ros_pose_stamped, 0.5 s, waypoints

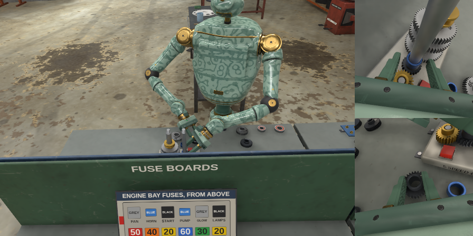R 383 -59 46, 44 70 -56, 84 -55 -2, 31. L 531 -52 80, 57 -60 -57, -72 -69 1, 52. Base. Camera 1419 330 1018, -72 -35 -60, -40 92 -5
right_pose: {position: {x: 0.3826, y: -0.0590, z: 0.0463}, orientation: {x: -0.781, y: -0.415, z: -0.407, w: 0.230}}
right_gripper: {position: 0.0314}
left_pose: {position: {x: 0.5312, y: -0.0518, z: 0.0802}, orientation: {x: 0.817, y: -0.343, z: 0.425, w: 0.187}}
left_gripper: {position: 0.0523}
base: {forward: 0.0000, left: 0.0000, turn_left: 0.000}

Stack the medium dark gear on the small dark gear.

right_pose: {position: {x: 0.4233, y: -0.0630, z: 0.2017}, orientation: {x: -0.870, y: -0.169, z: -0.451, w: 0.104}}
right_gripper: {position: 0.0007}
left_pose: {position: {x: 0.4337, y: 0.0556, z: 0.0827}, orientation: {x: 0.840, y: -0.278, z: 0.439, w: 0.153}}
base: {forward: 0.0001, left: -0.0001, turn_left: -0.001}
